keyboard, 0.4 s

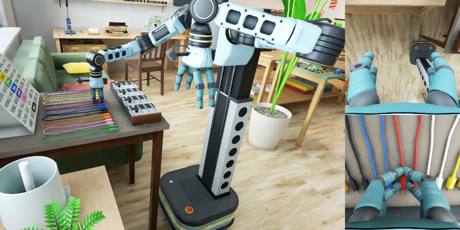R -355 507 1089, -3 100 -1, -41 0 91, 0, tips 18 -4 131, 19 6 132, -19 13 131, -19 -9 131. L 78 235 598, 0 100 0, -43 0 90, 112, tips 19 66 131, 19 -66 131, -19 -66 131, -19 66 131. Base. Camera 525, 4 46 89, 100 -8 0

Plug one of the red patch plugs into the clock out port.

R> d1 r12 L> d1 w1
